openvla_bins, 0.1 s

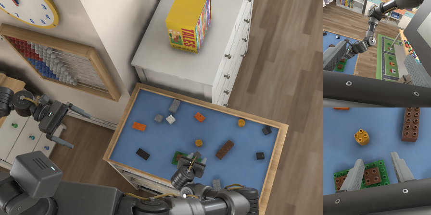R 162 226 1593, 38 -26 89, 90 32 -30, 51. L -281 78 1217, 90 44 -3, -41 81 -42, 110. Camera 1615, -15 -41 -90

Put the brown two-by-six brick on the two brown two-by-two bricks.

146 121 128 130 131 140 119 128 128 128 128 128 128 255
